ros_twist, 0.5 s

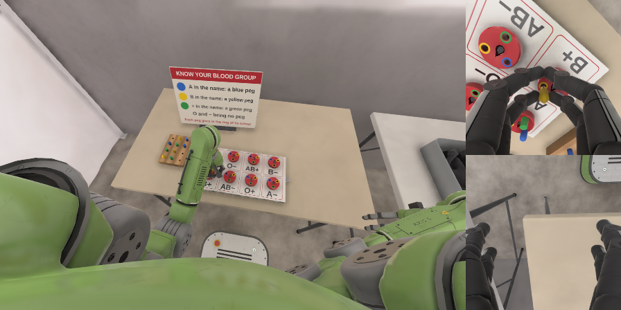R 270 -527 110, 0 0 -100, 1 100 0, 126, tips 18 -74 147, 18 74 147, -18 74 147, -18 -74 147. L 398 147 67, 0 0 -100, -58 82 0, 0, tips 18 7 146, 18 -6 146, -18 -12 147, -18 14 147. Base. Camera 97 10 766, 49 8 -87, 16 -99 0

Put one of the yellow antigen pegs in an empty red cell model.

right_twist: {linear: {x: 0.000, y: 0.000, z: 0.000}, angular: {x: 0.00, y: 0.00, z: 0.00}}
right_gripper: {position: 0.126}
right_thumb: {thumb_x: 0.000, thumb_y: 0.000, thumb_z: 0.000}
right_index: {index_x: 0.000, index_y: 0.000, index_z: 0.000}
right_middle: {middle_x: 0.000, middle_y: 0.000, middle_z: 0.000}
right_ring: {ring_x: 0.000, ring_y: 0.000, ring_z: 0.000}
left_twist: {linear: {x: 0.000, y: -0.001, z: -0.026}, angular: {x: 0.00, y: 0.00, z: 0.00}}
left_gripper: {position: 0.000}
left_thumb: {thumb_x: 0.000, thumb_y: 0.000, thumb_z: 0.000}
left_index: {index_x: 0.000, index_y: 0.000, index_z: 0.000}
left_middle: {middle_x: 0.000, middle_y: 0.000, middle_z: 0.000}
left_ring: {ring_x: 0.000, ring_y: 0.000, ring_z: 0.000}
cmd_vel: {linear: {x: 0.000, y: 0.000}, angular: {z: 0.000}}
